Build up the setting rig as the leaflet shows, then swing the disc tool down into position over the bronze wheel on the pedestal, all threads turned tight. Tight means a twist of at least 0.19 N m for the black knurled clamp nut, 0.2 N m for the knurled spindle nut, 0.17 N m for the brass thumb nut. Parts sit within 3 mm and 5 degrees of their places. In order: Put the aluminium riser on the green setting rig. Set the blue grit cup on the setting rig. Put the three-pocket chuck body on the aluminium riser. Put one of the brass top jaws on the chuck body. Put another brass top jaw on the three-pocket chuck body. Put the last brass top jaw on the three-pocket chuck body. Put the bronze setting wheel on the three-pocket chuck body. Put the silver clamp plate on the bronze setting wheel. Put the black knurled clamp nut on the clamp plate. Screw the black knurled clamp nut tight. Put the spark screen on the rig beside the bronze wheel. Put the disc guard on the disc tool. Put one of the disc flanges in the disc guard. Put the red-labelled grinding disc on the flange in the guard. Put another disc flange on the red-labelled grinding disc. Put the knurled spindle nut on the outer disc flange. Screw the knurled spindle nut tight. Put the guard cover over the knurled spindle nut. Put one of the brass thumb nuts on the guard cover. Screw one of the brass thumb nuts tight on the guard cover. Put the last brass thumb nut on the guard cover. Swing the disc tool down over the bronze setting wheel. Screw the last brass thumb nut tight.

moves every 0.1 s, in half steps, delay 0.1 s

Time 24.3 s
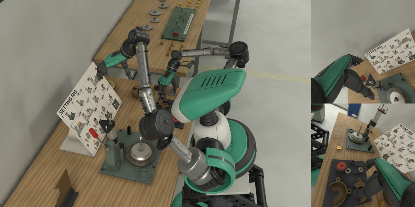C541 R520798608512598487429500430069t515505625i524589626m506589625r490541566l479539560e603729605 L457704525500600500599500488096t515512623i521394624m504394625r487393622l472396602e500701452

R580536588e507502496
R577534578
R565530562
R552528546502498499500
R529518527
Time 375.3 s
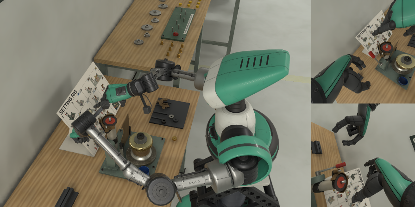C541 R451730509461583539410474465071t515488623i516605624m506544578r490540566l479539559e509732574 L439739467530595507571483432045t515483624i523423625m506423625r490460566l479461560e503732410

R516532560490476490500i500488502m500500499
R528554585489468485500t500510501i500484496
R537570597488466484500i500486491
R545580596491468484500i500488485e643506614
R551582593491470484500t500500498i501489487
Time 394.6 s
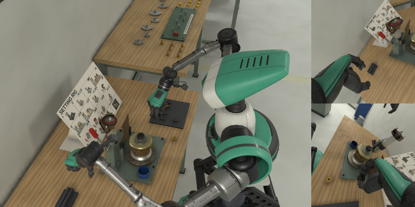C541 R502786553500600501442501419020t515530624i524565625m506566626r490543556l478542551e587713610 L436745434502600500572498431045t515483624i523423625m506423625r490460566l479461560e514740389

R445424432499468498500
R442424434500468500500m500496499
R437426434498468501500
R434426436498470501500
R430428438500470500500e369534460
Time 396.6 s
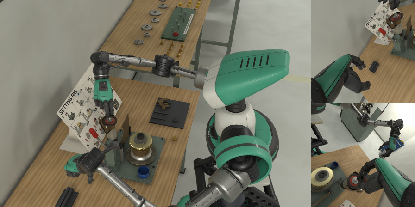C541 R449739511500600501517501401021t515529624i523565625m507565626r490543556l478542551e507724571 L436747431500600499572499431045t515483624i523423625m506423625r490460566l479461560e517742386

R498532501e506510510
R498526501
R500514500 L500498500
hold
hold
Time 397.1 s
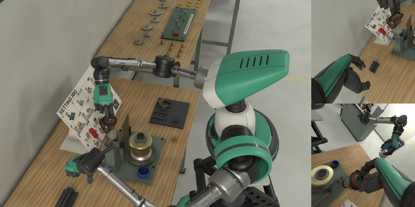C541 R449744511500600501517501401021t515529625i524565625m507565626r490543556l478542551e508726573 L436747431500600499572499431045t515483624i523423625m506423625r490460566l479461560e516742386

hold
R503500501
R503502501
R502508499
R500510500
R500508500
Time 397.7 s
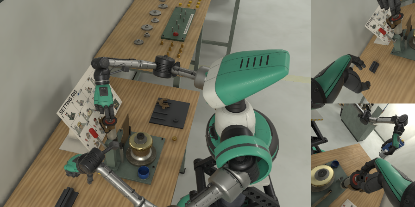C541 R449745511500600501516501401021t515529625i524565625m507565626r490543556l478542551e508727573 L436747431500600499572499431045t515483624i523423625m506423625r490460566l479461560e516742386

hold
hold
hold
R500504500t501508498i499496499m500495498
R500506500500508500500
R502502499500548500500
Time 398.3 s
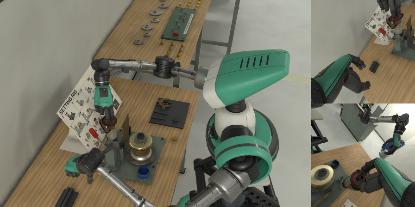C541 R449747511500600501516501401020t515529624i523565625m507565625r490543556l478542551e508727573 L436747431500600499572499431045t515483624i523423625m506423625r490460566l479461560e516742386

R502500499500592500500t501510497m499494498
R503498501500618500500t501512497i499496499
R503500501498624501500t501513496i499495499m500493498e545484559
R502500499498626501500i499494498
R502500499498626501500
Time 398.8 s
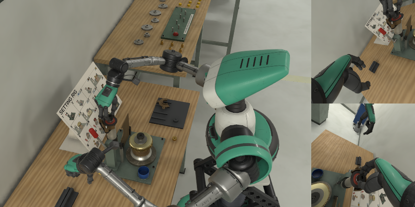C541 R450747511500600502437501422020t515530624i523565625m506565625r490543556l478542551e517728586 L436747431500600499572499431045t515483624i523423625m506423625r490460566l479461560e517742386

R501500497500624500500
R501500497500624500500
R500500500502626499500
R500500500502626499500e449466423
R501500497502626499500e455434413
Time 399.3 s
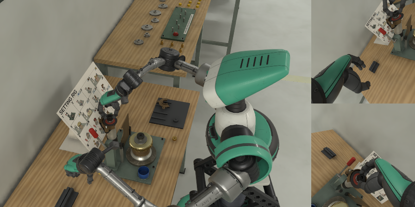C541 R450747511500600500405500530020t515530624i523565625m507565625r490543556l478542551e511720577 L436747431500600499572499431045t515483624i523423625m506423625r490460566l479461560e517742386

R502500499503618498500t501509498i500496499m499495498e468410412
R502498499504582500500t501503500i500499500m500498500e484428435
R501498502504532500500t500499500i500501500m500501500
R501498502502464499500t500499500i500502500e517486530
R502500503499410498500t500498500i500502500m500502500
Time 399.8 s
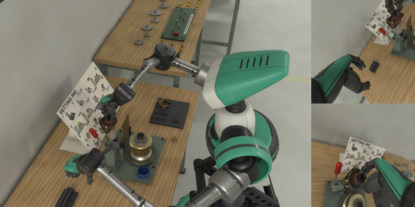C541 R449746511499600501434499575022t514528624i524566625m507567626r490543556l478542551e507708565 L435747431500600499572499431045t515483624i523423625m506423625r490460566l479461560e516742386

R504498502499380498500t500498500i500502500m500502500
R504500502500372500500i499500500e552528592
R501498502500372500500
R500498500498374501500i500499500
R500496500498376501500i500498500e530532540
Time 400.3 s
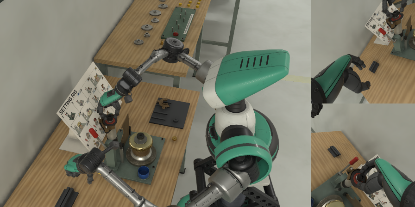C541 R450747511501600502404502472026t514526624i523568625m507569626r490543556l478542551e519714587 L436747431500600499572499431045t515483624i523423625m506423625r490460566l479461560e516742386

R499498503497380502500
R498496504497384502500t500499500r500499502l500499501
R497500502497384499500t501500500i500501500m500498499r500498504l500499504
R497498499499382498500t501505500m500494499r500497510l501497509
R499500498499378498500e445512428
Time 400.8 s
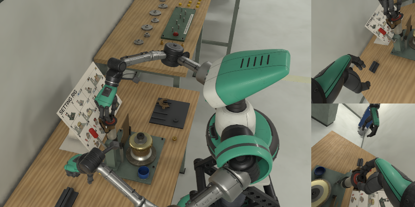C541 R449747511500600502474502404025t515527624i523567625m507567625r490541561l478540555e515721584 L436747431500600499572499431045t515483624i523423625m506423625r490460566l479461560e517741386

R502498499497402499500i500501500m499500500
R502498499498444501500t500503499i500499500m500499499l500500501
R500498500500510500500t499509497i500496499m500496498r500501498l500501498
R500500500501574502500t500514496i500493499m500493498r500500497l501500497
R503498501501610502500t500512496i500496499m500495498r500500497l501501497e555488577
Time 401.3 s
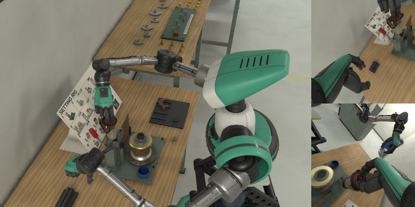C541 R449747511500600502497502400020t515530624i524565625m506565625r490540564l479539558e512721580 L435747431500600499572499431045t515483624i523423625m506423625r490460566l479461560e516742386

R504498500498618501500t501509498i499498500m500496499r500500497l501501497
R502498499498616501500t502510497i499497499m500494498r500500497
R501498497498616501500t503511497i499495499r500500497l500500498
R501498497500616500500r500500497l500500498e508462502
R501498497500618500500t503513497i499494499m499492498l500500498
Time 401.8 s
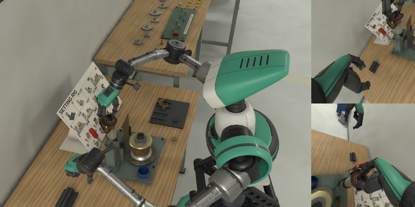C541 R450747511501600501414501450020t515530624i524565625m507566625r490540560l479540554e521715589 L436747431500600499572499431045t515483624i523423625m506423625r490460566l479461560e516742386

R501498497501620502500r500501497l500501498
R501498497503624501500
R499498498503626501500e448466417
R499500498502626499500m500493497r499501499l500501498e449462402
R501500497502616499500t501509498i500496499m500495498r500501499l500501499e464448401
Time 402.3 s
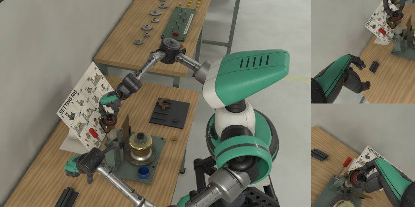C541 R450747511500600500409500542020t516530624i523565625m506565625r490541557l479541552e513708578 L436747431500600499572499431045t515483624i523423625m506423625r490460566l479461560e516742386

R502500499504578500500t500503500i500499500m500499500r501500500l500500501e483450429
R500500500504526500500t500499500i500501500m500501500r500499501l500499501e500462468
R501498502502458499500t500499500i500502500m500501500
R501500502499406498500t501498500i500502500m500502500
R502498503500378500500t500498500i500503500m500502500
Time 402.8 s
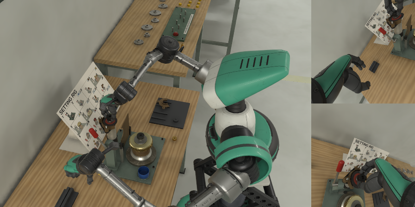C541 R449747511500600501422500562023t516529625i524567625m506567626r490541557l478541552e510699567 L435747431500600499572499431045t515483624i523423625m506423625r490460566l479461560e516742386

R502498503500374500500t500498500i500502500m500502500
R501498502500376500500t500497500i499500500r500500501l501500501e547538579
R501500502498378501500i500499500r500500503
R501498502498382501500t500498500l501498503
R499498503498386501500t499499500m501500500r500501505l500499505
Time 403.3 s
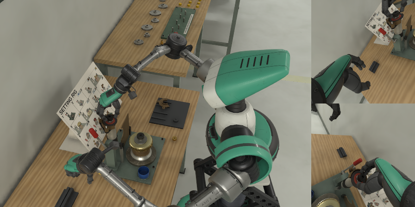C541 R450747511501600501408501461028t516525625i523568625m506569626r490540559l479541553e521708587 L436747431500600499572500431045t515483624i523423625m506423625r490460566l479461560e517742386

R497498502498388501500r500500505l500499504e489532497
R497500502498386501500i500501500l500500503
R498500501497382499500t500506500i500495500m500494500r500499503l500500502
R499500498499378498500
R499498498499398498500t500506500i500495500m500494500e447508427
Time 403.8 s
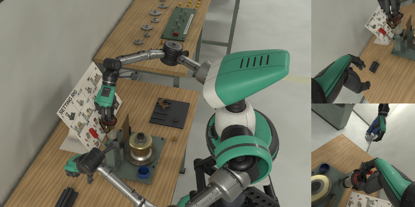C541 R449747511499600502493502400022t515528625i524566626m506566626r490540566l478539559e514718581 L436747431500600499572499431045t515483624i523423625m506423625r490460566l479461560e517742386

R501500497499440498500t500503499i500499500m500498499
R501500502500504500500t500510497i499498499m500497498r500501498l501500499
R501500502500568500500t500515495i499495498m500495497r500500497l501500497
R503498501500608500500t499511497i499497499m500497499e556486574
R503498501498618501500t500510497i499496499m500495498r500500497
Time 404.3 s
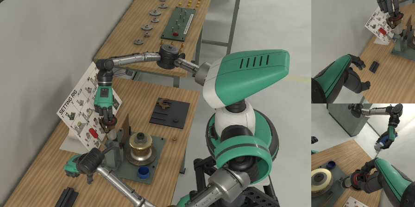C541 R449747511500600502478502402020t515530624i524565625m507566625r490540563l479539557e516717584 L436747431500600499572499431045t515483624i523423625m506423625r490460566l479461560e516742386

R502498499498616501500t501511497i499495499m499493498r500500497l501501498
R501498497500612500500t502512496i499494498m499492497l501501498e529464523
R501498497500612500500r500500497l500500498
R502498499501614502500t502513496l500500498
R500498500501618502500r500501497l500500498e476456458
